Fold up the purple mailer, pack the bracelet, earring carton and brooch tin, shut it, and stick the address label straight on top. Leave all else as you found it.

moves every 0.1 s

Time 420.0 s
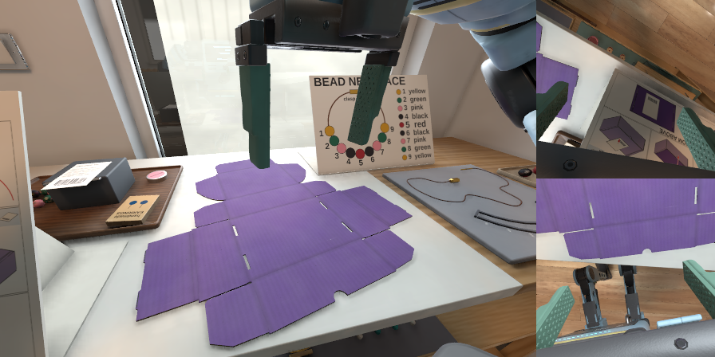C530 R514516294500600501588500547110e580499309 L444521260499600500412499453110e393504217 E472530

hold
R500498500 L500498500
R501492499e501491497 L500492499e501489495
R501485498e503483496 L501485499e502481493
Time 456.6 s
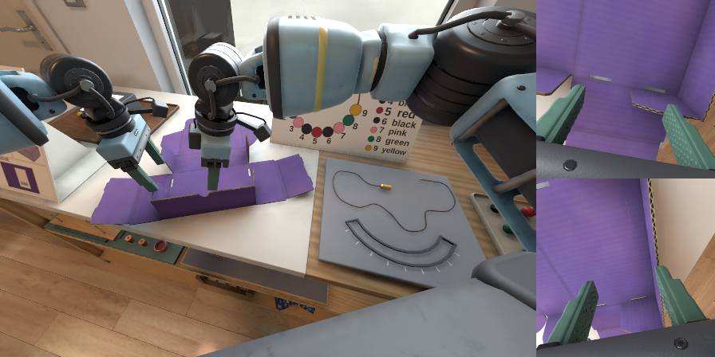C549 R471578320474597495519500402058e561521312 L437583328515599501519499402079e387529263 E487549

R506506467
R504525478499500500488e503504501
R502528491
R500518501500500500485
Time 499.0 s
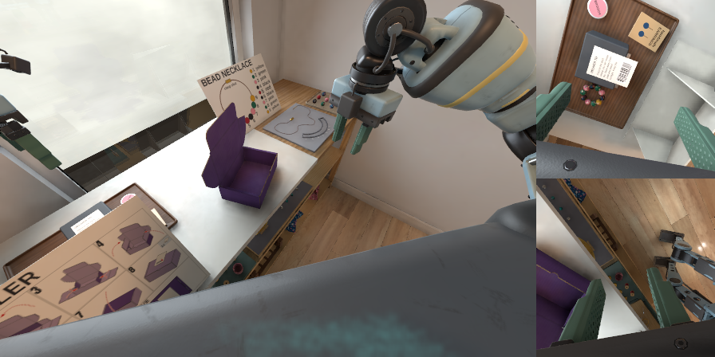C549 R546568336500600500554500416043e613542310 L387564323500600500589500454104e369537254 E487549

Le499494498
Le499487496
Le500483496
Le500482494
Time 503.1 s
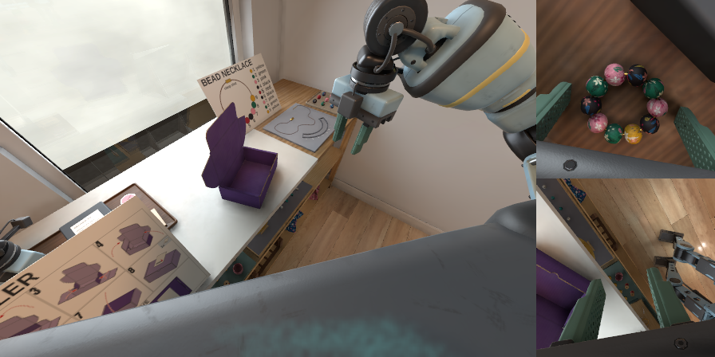C549 R546568336501600500554500416043e613542310 L351645293502599513599500488104e359548223 E487549

hold
L501500500500500500460
L500500500500500500460
L500500500500500500460
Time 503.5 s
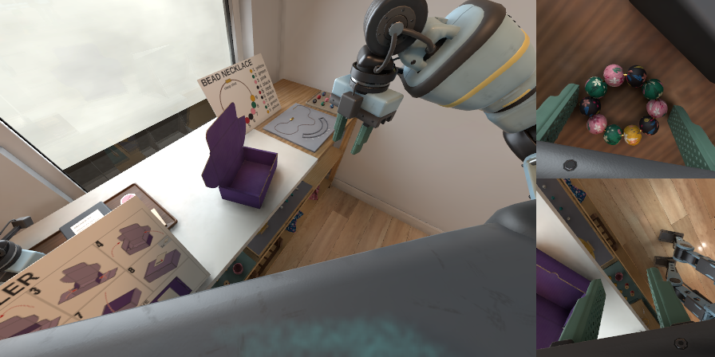C549 R546568336500600500554500416043e613542310 L351645294502599514599500488083e359548223 E487549

L500500500500500500460
L500500499500500500490
L500500500500500500490
L500498500500500500490
L500485500
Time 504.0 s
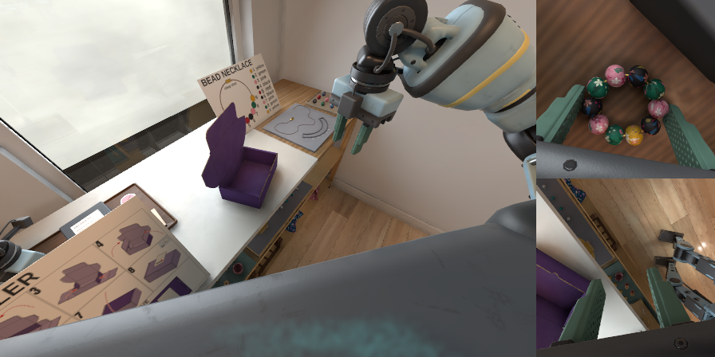C549 R546568336501600500554500416043e613542310 L351645294502599514599500488080e359548223 E487549

L500470500
L500461501
L500459501
L499458501
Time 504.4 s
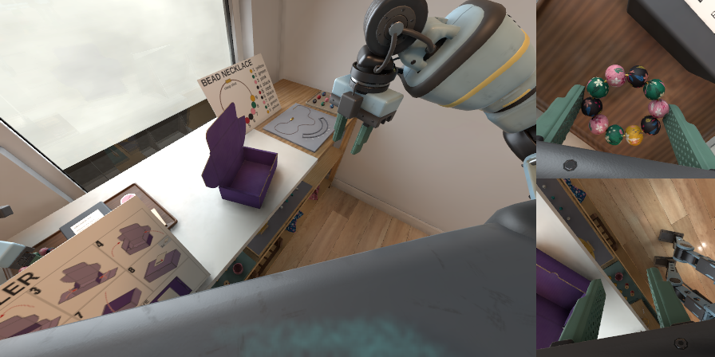C549 R546568336500600500554500416043e612542310 L351630294502599514599500488080e359545216 E487549

L499458501
L500459500
L500461500
L500476500
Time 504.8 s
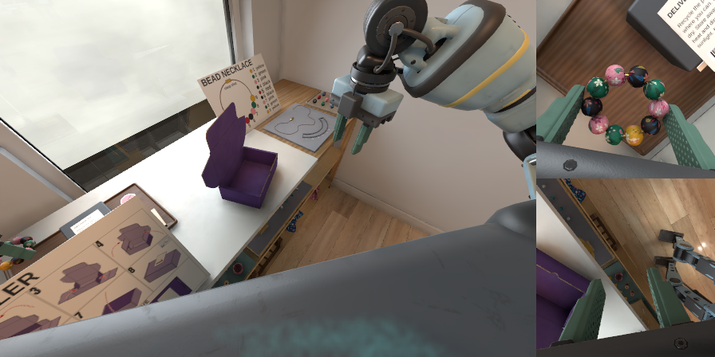C549 R546568336500600500554500416043e613542310 L351612293502599514599500487080e359543211 E487549

hold
L500500501
L500500501
hold
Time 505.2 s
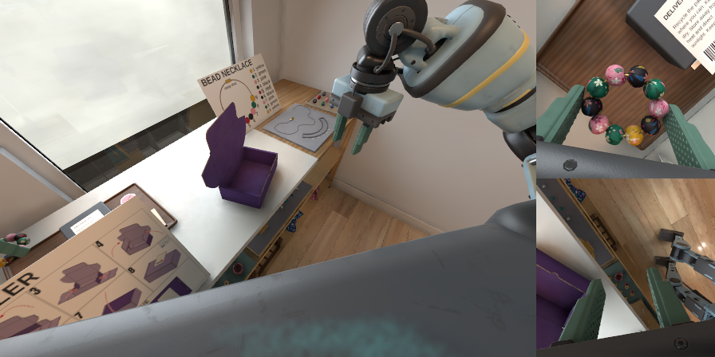C549 R546568336501600500554500416043e613542310 L351610294502599514599500487080e359543211 E487549

hold
B501498501
B505493503
B510485505
B514478508
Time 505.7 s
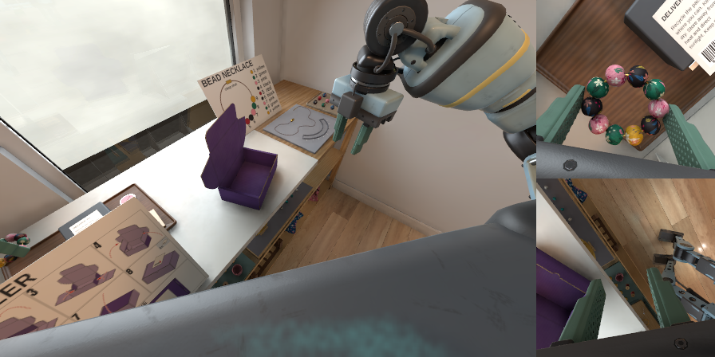C549 R546568336501600500554500416043e613542310 L351611294502599514599500487080e359543212 E487549

B518473510
B521469511
B522468512
B521469512
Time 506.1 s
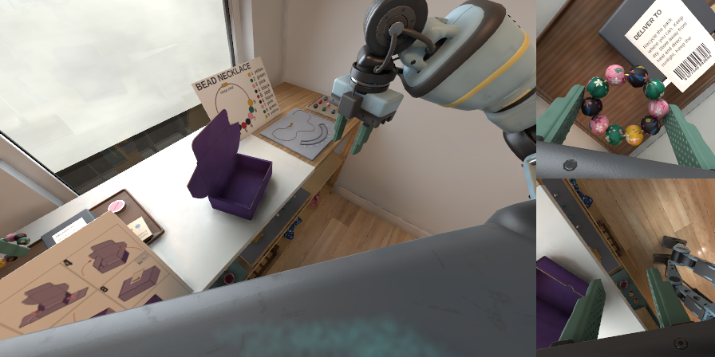C549 R546568336501600500554500416043e612542310 L351610294502599514599500487080e359543211 E487549

B520471511
B517475509
B512481507
B507489504
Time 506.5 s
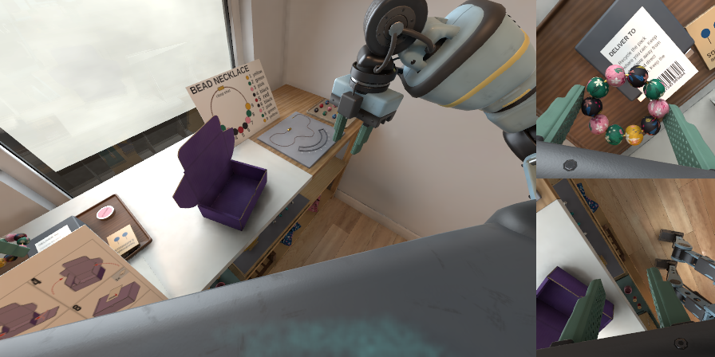C549 R546568336500600500554500416043e612542309 L351610293502599513599500487080e358543210 E487549

hold
hold
hold
hold
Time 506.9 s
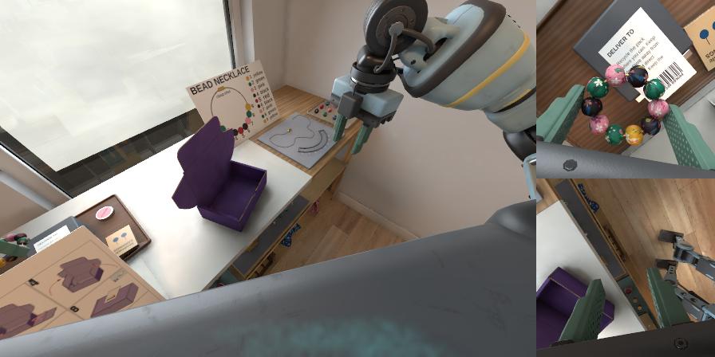C549 R546568336501600500554500416043e613542310 L351610294502599514599500487080e359543211 E487549

hold
hold
hold
hold
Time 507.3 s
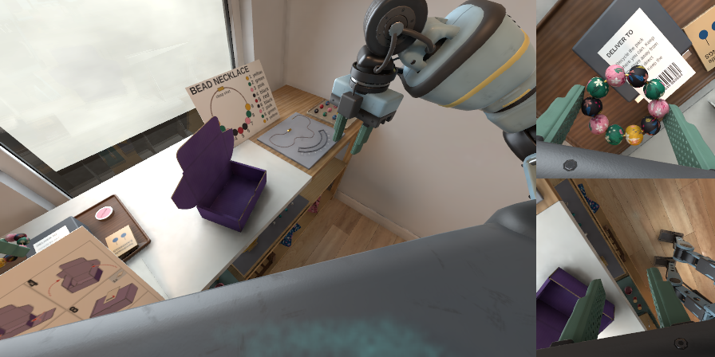C549 R546568336500600500554500416043e612542310 L351610293502599514599500487080e359543211 E487549

L523492512500502500500
L546484524500503500500
L556480529500504501500
L556481529500504500500
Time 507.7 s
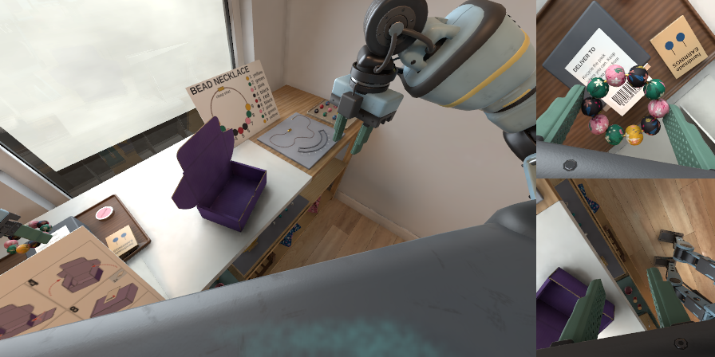C549 R546568336501600500554500416043e612542310 L366605301502599514599500484080e359541218 E487549

L555482528500504500500e505486537
L555482528500504500500
L556481527500504500500
L557483524500504499500
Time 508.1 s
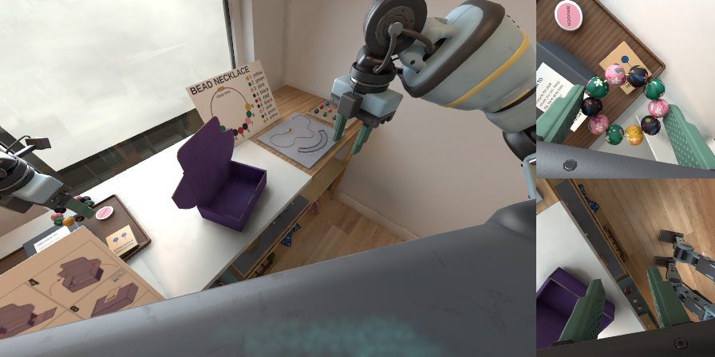C549 R546568336501600500554500416043e613542310 L391597314502599513598500478080e362536235 E487549

L559485519501504499500
L561487514501504500500e517486538
L563490508500504500500e519485537
L563492502500503500500e521487535
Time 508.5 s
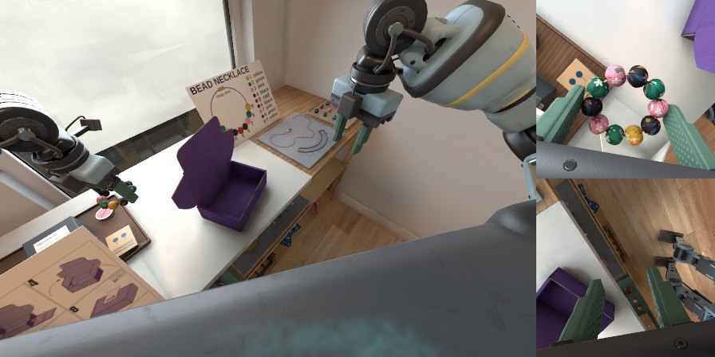C549 R546568336501600500554500416043e613542310 L417591320504599513596500472080e369530251 E487549

L563494496500502500500e522489533
L563496493501502500500e525490533
L563499493500503499500e529492535
L563499497500503499500
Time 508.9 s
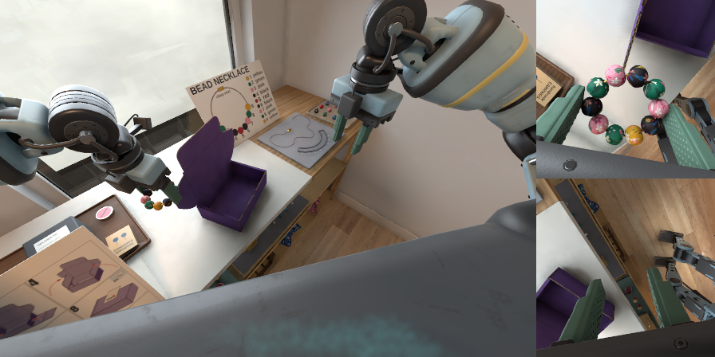C549 R546568336501600500554500416043e613542310 L441590318504599513595501470080e380526266 E487549

L560507509500502500500
L554515523500502500500
L542523537500502499500
L530527547
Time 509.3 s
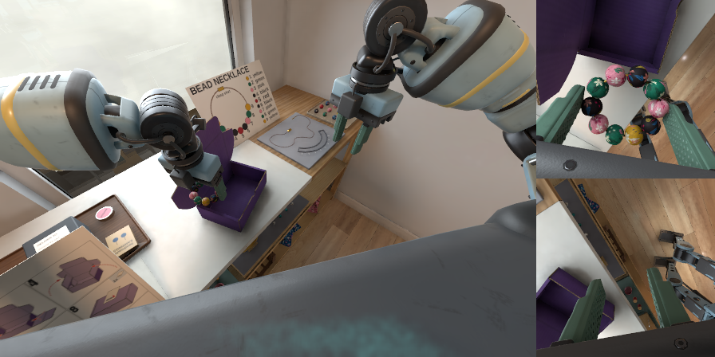C549 R546568336501600500554500416043e612542310 L467595326504599512594500466080e398528283 E487549

L522529552501501500500e540520525
L520530554501501500500e542522522
L519530552e543525519
L517530550501501500500e545527516
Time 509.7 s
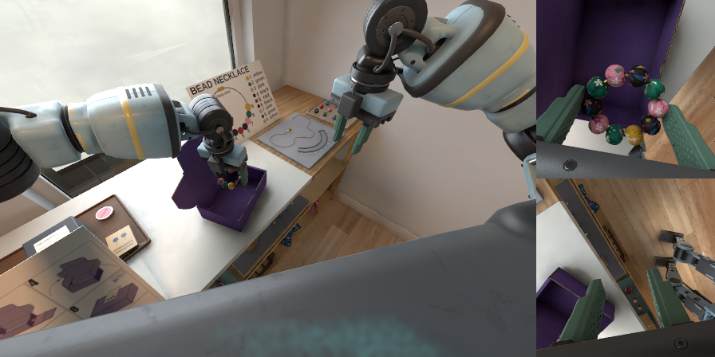C549 R546568336501600500554500416043e612542310 L477608348505599512594500465080e417538293 E487549

L510533544
L502539537
L495546524
L491549512
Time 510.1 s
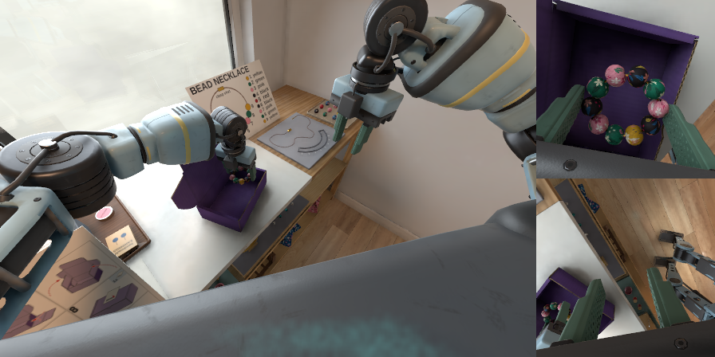C549 R546568336501600500554500416043e612542310 L479624363505599512593500464080e433551296 E487549

L492549505501501500500
L495548501
L497537500
L499524500
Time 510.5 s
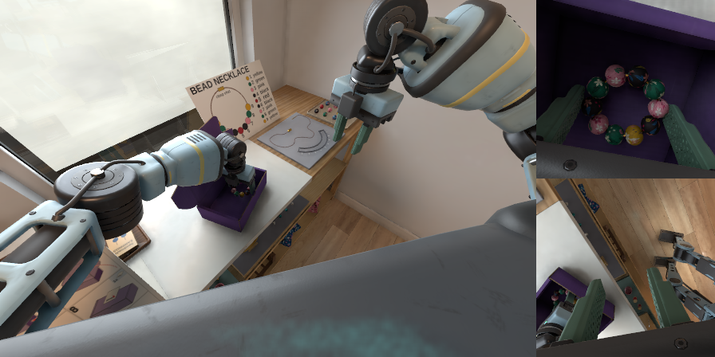C549 R546568336501600500554500416043e613542310 L478642364505599512593500464080e438564294 E487549

L499511501
L499504500
hold
hold
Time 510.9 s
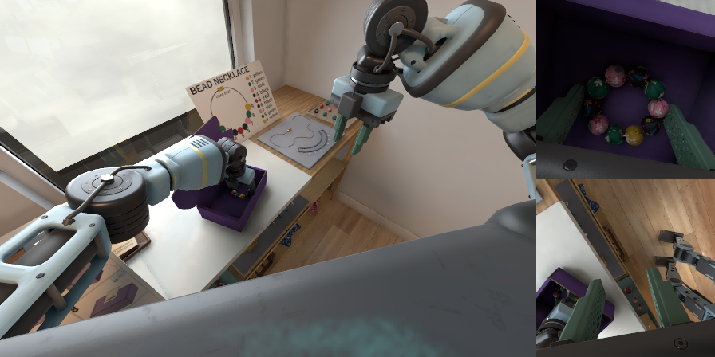C549 R546568336500600500554500416043e613542310 L478646365505599513593500464080e440565294 E487549

L499502500500500500510
L499502500500500500509
hold
hold
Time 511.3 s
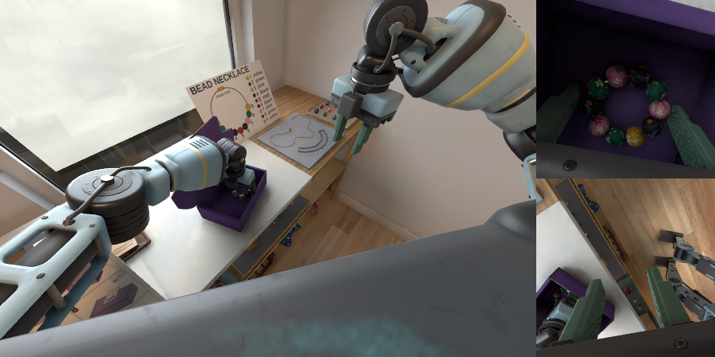C549 R546568336500600500554500416043e613542310 L477646364505599513593500464089e440566294 E487549

L500491500
L500472500
L500455500
L501448499
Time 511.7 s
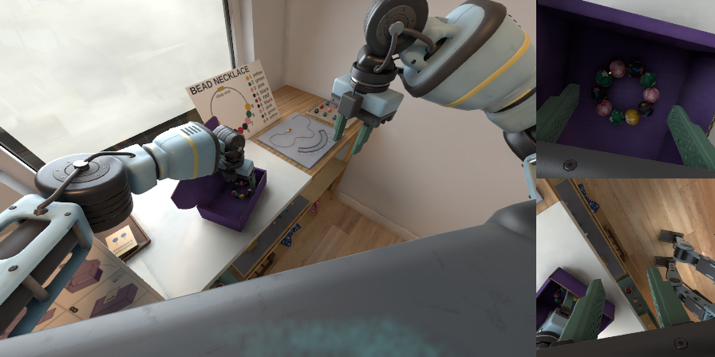C549 R546568336500600500554500416043e613542310 L477636364505599514593500464089e435559295 E487549

L504449494499499500500
L506450485
L502454474499498500497
L492462462499496500497
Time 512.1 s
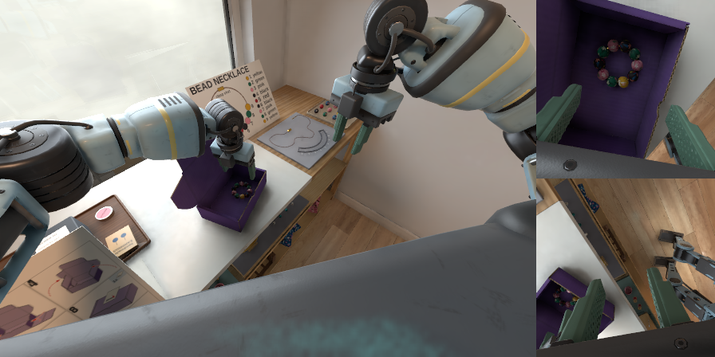C549 R546568336500600500554500416043e612542310 L479612356505599513594500466086e425545295 E487549

L484469454499495500500e457469487
L480471449498495500500e456470483
L478470446498495500500e457472479
L476470444498494500500e458476476
